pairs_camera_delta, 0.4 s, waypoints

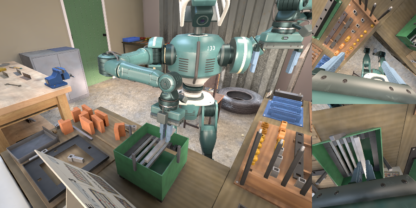R 34 123 608, -6 93 37, 84 24 -48, 11. L 410 -124 591, 2 88 47, -99 -5 14, 110. Base. Camera 574, -2 -88 -48

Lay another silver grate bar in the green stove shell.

R: position x=+1 y=+19 z=+12 rotation rx=+0.0 ry=-0.1 rz=+0.0 grip=-11 | L: position x=+0 y=+0 z=+1 rotation rx=+0.1 ry=+0.0 rz=+0.0 | base forward=+0 left=+0 turn_left=+0.0
